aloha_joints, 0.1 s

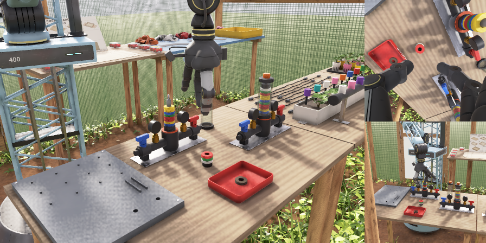R joints -6 54 43 83 -40 59 -105, 715 403 174, -1 -1 -100, -95 30 1, 44, tips 0 -35 175, 30 123 159, 0 33 178, -30 125 157. Torso joints 520. Camera 1447 -19 459, -83 41 -37, 45 89 -2
[-0.099, 0.949, 0.746, 1.457, -0.696, 1.027, -1.829, 0.29, 0.000, -0.035, 0.175, 0.030, 0.123, 0.159, 0.000, 0.033, 0.178, -0.030, 0.125, 0.157, 0.520]

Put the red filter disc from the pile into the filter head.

[-0.143, 1.010, 0.678, 1.427, -0.709, 0.964, -1.619, 0.29, 0.000, -0.034, 0.175, 0.030, 0.125, 0.157, 0.000, 0.032, 0.178, -0.030, 0.125, 0.157, 0.521]
